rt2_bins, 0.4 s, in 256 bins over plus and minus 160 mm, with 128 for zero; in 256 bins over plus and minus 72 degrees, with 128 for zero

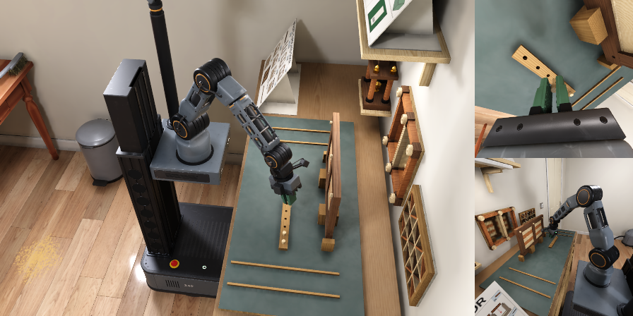R 465 -264 113, 26 -16 -95, 81 -50 31, 11. Base. Camera 459 -1241 1322, -12 69 -72, 99 14 -3

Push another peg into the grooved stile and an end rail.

0 135 169 124 150 95 74 239 128 128 128
